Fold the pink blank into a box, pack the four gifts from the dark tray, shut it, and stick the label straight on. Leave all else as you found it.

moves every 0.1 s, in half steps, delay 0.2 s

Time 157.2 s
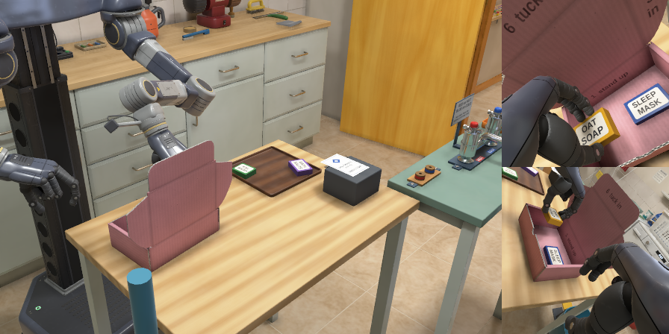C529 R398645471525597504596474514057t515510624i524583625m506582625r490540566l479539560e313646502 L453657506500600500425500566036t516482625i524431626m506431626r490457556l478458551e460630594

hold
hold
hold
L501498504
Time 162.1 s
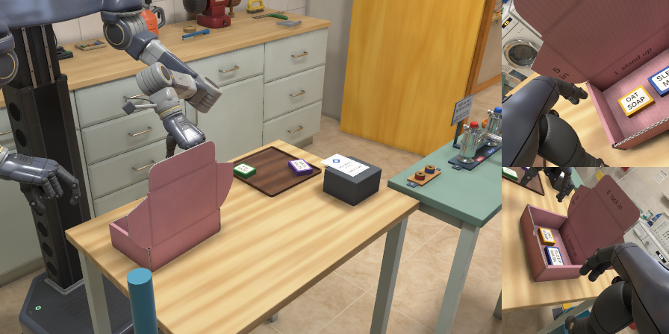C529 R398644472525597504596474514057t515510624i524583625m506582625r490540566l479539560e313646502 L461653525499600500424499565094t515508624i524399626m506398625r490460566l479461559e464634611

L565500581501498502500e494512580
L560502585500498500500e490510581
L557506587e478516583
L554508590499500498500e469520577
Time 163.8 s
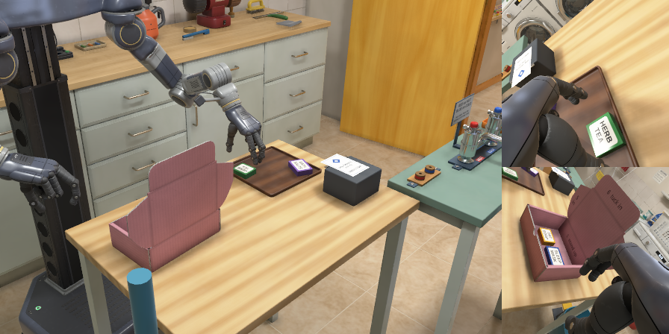C529 R398644472525597504596474514057t515510624i524583625m506582625r490540566l479539560e313646502 L495667574500600500423500564094t515508624i524399626m506398625r490460566l479461559e444649655

L501554502500496500500t500494500i500503499m500505500
L500544503t499494500i500505500m500505500
L498526501t499494500i500506500m500505500
Lt500494500i500506500m500505500
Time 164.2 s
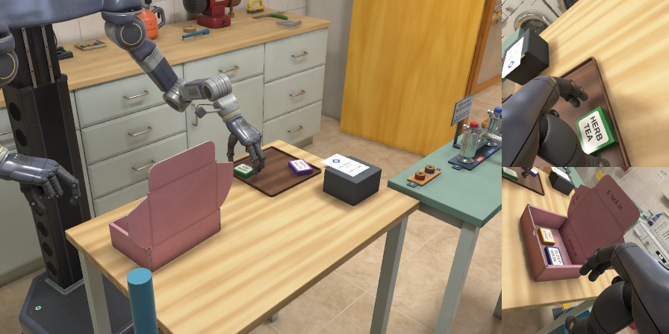C529 R398644472525597504596474514057t515510624i524583625m506582625r490540566l479539560e313646502 L496677574500600500422500562082t516501624i524403625m506405625r490460566l479461559e439652654

Lt500494500i500506500m500505500
L500498503t500495500i500506500m500505500
Lt500495500i500506500m500505500
Lt500495500i500506500m500505500
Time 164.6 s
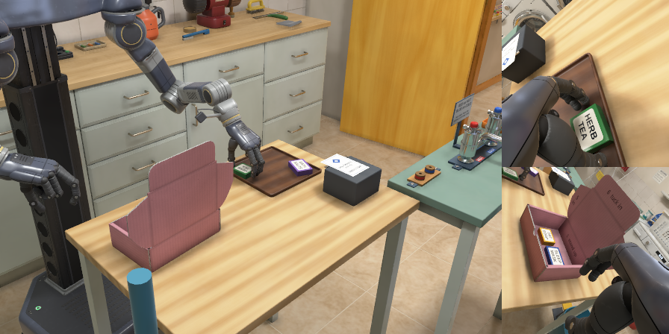C529 R398644472525597504596474514057t515510624i524583625m506582625r490540566l479539560e313646502 L496679574500600500422500562067t515493624i523411625m506411625r490460566l479461559e437654654

Lt500495500i500506500m500505500
Lt500496500i500505500m500505500
Lt500496500i500505500m500505500
Lt500501500i500500501m500505500
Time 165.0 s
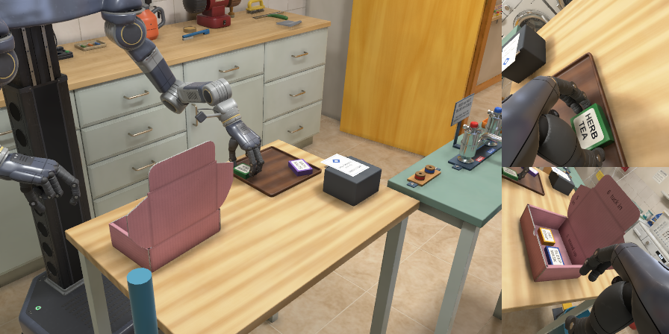C529 R398644472525597504596474514057t515510624i524583625m506582625r490540566l479539560e313646502 L496679574500600500422500562054t515488624i523419625m506418625r490460566l479461559e437654654

Lt500498500i500501500m500501500
Lt500493500i500503500m500501500r500500499l500500499
L498494501t501488499i500505499m500503499r500500497l500500497
L498468501t501488499i500505499m500504499e521486504
L498438501t501488499i499507500m500506499r500500497l501500497e539474505
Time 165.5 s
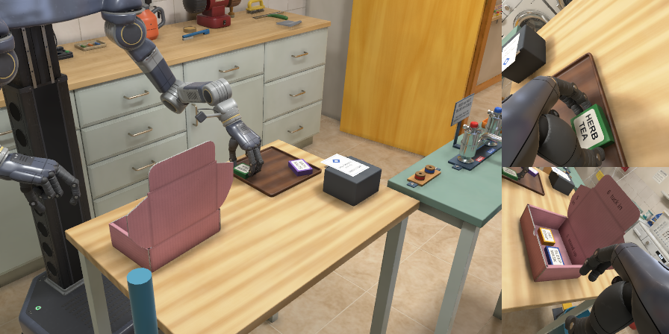C529 R398644472525597504596474514057t515510624i524583625m506582625r490540566l479539560e313646502 L496679574500600500422500562051t515487624i524421625m506420625r490460565l479461559e437654654

L497416500i499507500m500507499r500500497e556466500
L494404492l501499498e565460493
L480414467m500506499r500500497l500500498e569458475
L463434442501502502500
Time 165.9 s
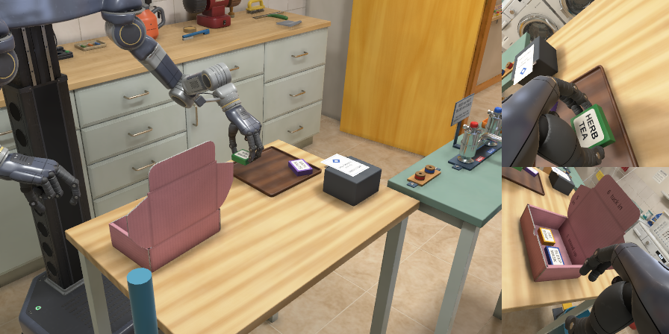C529 R398644472525597504596474514057t515510624i524583625m506582625r490540566l479539560e313646502 L495665573500600500422500562050t515486624i523421626m506421625r490460561l479460555e445649654

L451464424502502503500t501488498i500506499r500499497l500500498
L447488415502504503500
L446498413
L444500414501502502500r499499499l500499499e527480424
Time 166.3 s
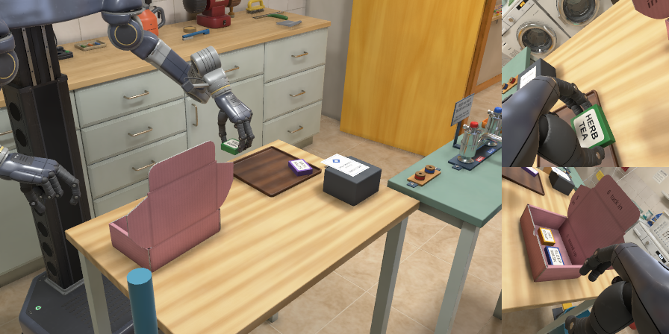C529 R398644472525597504596474514057t515510624i524583625m506582625r490540566l479539560e313646502 L487653560498600501422498563049t515486624i524422626m506421625r491460558l479460553e458641645

L440500415500502500500e521480423
L435500419499502498500e512486420
L430502423r500499499l500499499e505490421
L430502425499502498500e497488421
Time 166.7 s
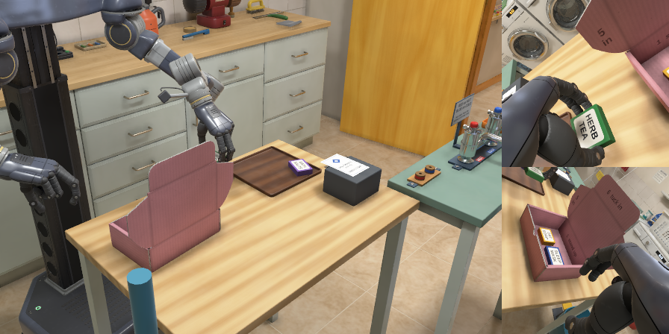C529 R398644471525597504596474514057t515510624i524583625m506582625r490540566l479539560e313646502 L474653540498600502424497565049t515486624i524422625m506421625r490459557l478459552e464637628

L428504427496502498500e490488422
L427504425496502498500e486486420
L431502424e481482416
L436504420e474480417
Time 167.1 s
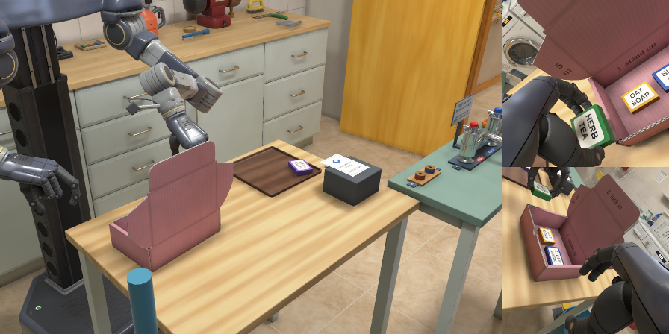C529 R398644471525597504596474514057t515510624i524583625m506582625r490540566l479539560e313646502 L459654523499600501424499565049t515486624i524422625m506421625r490458556l478458551e464634610

L444506414499500498500e469478418
L452508411e463474420
L455508409e459470423
L458506416
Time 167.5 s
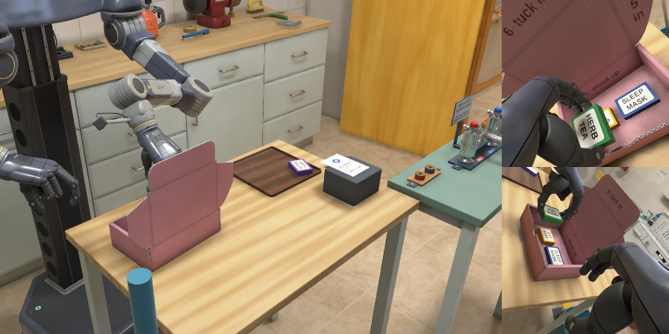C529 R398644471525597504596474514057t515510624i524583625m506582625r490540566l479539560e313646502 L445655504500600501425499566049t515486624i524422625m506421625r490458556l478458551e458630591

L475502451
L492500486
L502498503
hold
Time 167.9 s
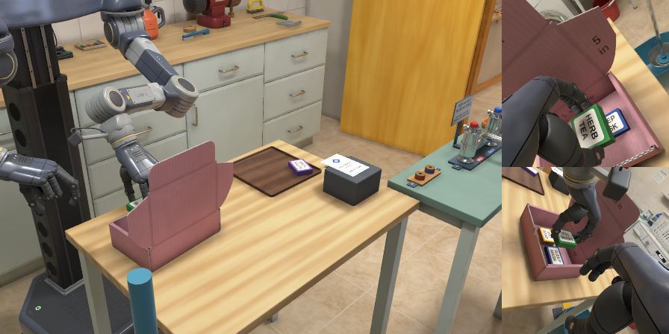C529 R398644471526597504596474514057t515510624i524583625m506582625r490540566l479539560e313646502 L438657489500600501425500566049t515486624i524422625m506421625r490458556l478458551e450624577

hold
hold
L515528491500502500500
L530554480
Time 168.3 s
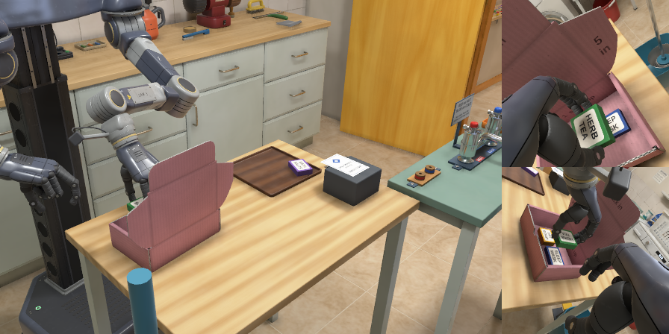C529 R398644471525597504596474514057t515510624i524583625m506582625r490540566l479539560e313646502 L438657489500600500425500566049t515486624i524422625m506421625r490458556l478458551e450624577

L525564483498502501500
L512562493
L503552500
L498536501499500498500e497508502
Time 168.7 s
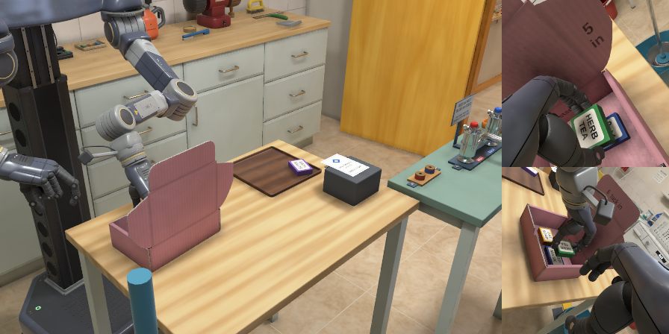C529 R398644471525597504596474514057t515510624i524583625m506582625r490540566l479539560e313646502 L443668486499600501426499567049t515486624i524422625m506421625r490458556l478458551e449627578

L500518503
L500504503
hold
L500498503
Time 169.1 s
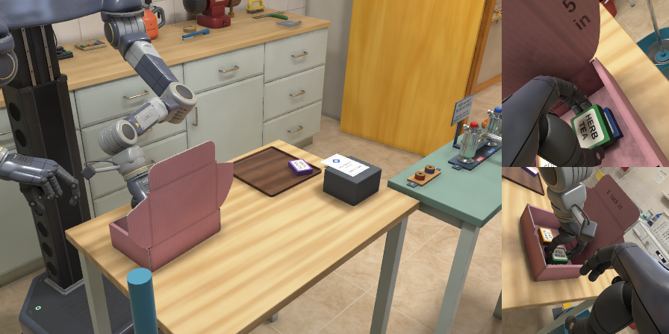C529 R398644471525597504596474514057t515510624i524583625m506582625r490540566l479539560e313646502 L443675486500600500426500567049t515486624i524422625m506421625r490458556l478458551e448630579

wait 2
Lt500494500i500503500m500503500
Lt500501500i500501500m500501500
Lt500501500i500498500m500499500
Lt500502500i500497500m500497500
Lt500503500i500496500m500496500
Lt500507500i500492500m500492500r500501502l500501501
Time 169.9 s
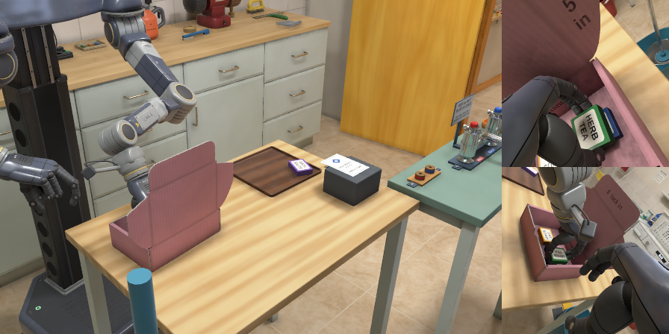C529 R398644471525597504596474514057t515510624i524583625m506582625r490540566l479539560e313646502 L443675486500600500426500567052t515488624i524421626m506420625r490458556l478458551e448630579

Lt500509500i500491500m500491500r500501506l501503503
Lt500506500r500500505l500501504
Lr500501503l500501503
Lr500500502l500499504
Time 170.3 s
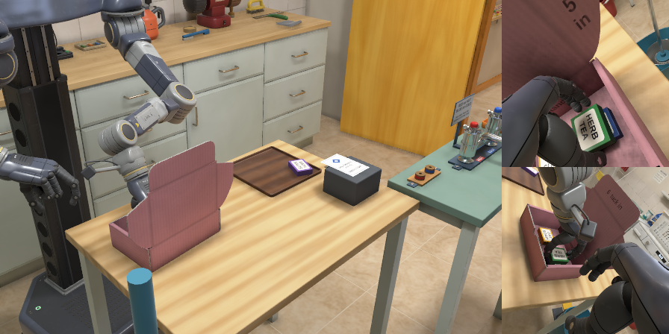C529 R398644471525597504596474514057t515510624i524583625m506582625r490540566l479539560e313646502 L443675486500600500426500567067t515494624i524412626m507412626r490459558l478460552e448630579

Lr500500502l501501504
Lr500500502l501501504
L500496503r500500502
L500490503r500500502
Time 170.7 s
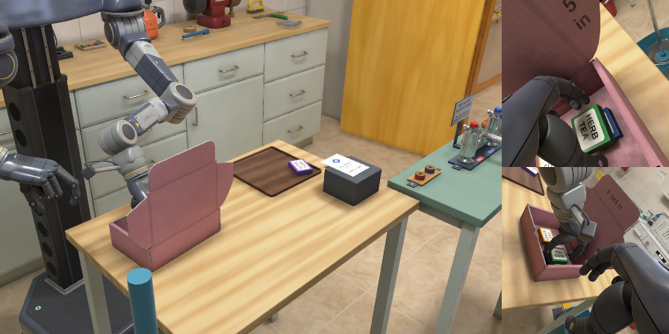C529 R398644471525597504596474514057t515510624i524583625m506582625r490540566l479539560e313646502 L443675486500600500426500567073t515497624i524410626m507409625r490459563l478460557e448630579

L500470503r500500502
L498442504
L491424517
L478424540
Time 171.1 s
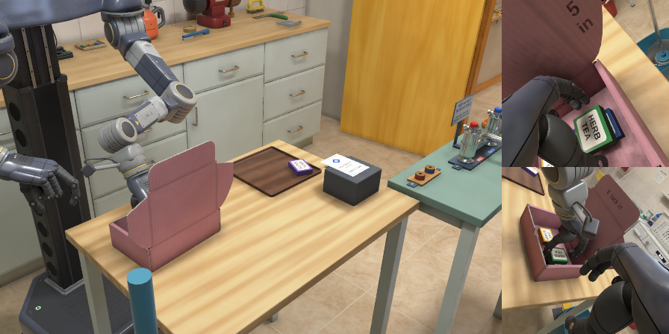C529 R398644471525597504596474514057t515510624i524583625m506582625r490540566l479539560e313646502 L443672486500600500426500567073t515497624i524410626m507409625r490459565l479461560e448629579

L480436563500498500500e525494519
L494452578500494500500
L520470585501490502500
L548488585503486500500
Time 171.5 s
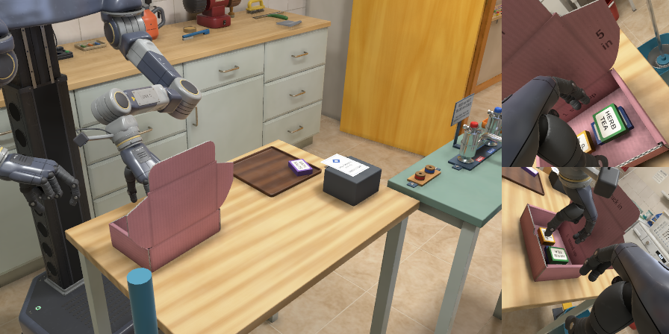C529 R398644471526597504596474514057t515510624i524583625m506582625r490540566l479539560e313646502 L440657493500600500425501566073t515497624i524410626m507409625r490459566l479461560e452626581

L565498578503482500500e532518561
L570500577501482502500e530516565
L570500577500482500500e524518567
L570500577502480499500e519518567
